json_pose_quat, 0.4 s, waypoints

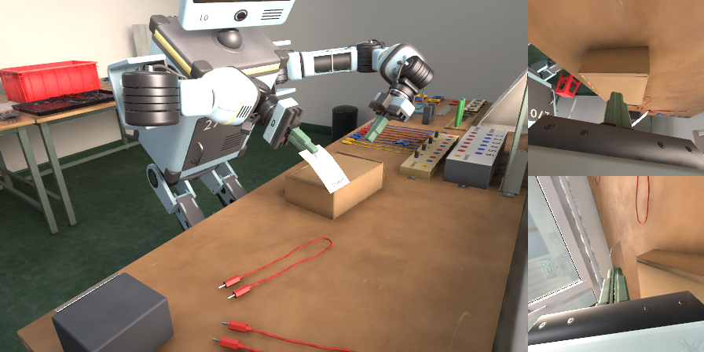R 507 -95 166, 87 0 -50, -50 -2 -87, 0. L 516 157 135, -24 -63 -74, 93 -37 1, 0. Base. Camera 978 -711 445, -65 64 -40, 71 70 -5
{"right": {"position": [0.507, -0.095, 0.166], "rotation": [0.350, -0.617, 0.607, -0.357], "gripper": 0.000}, "left": {"position": [0.516, 0.157, 0.135], "rotation": [0.207, 0.774, 0.522, -0.293], "gripper": 0.000}, "base": [0.000, 0.000, 0.000]}

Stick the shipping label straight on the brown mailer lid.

{"right": {"position": [0.471, 0.015, 0.161], "rotation": [0.348, -0.610, 0.611, -0.365]}, "left": {"position": [0.516, 0.158, 0.134]}}
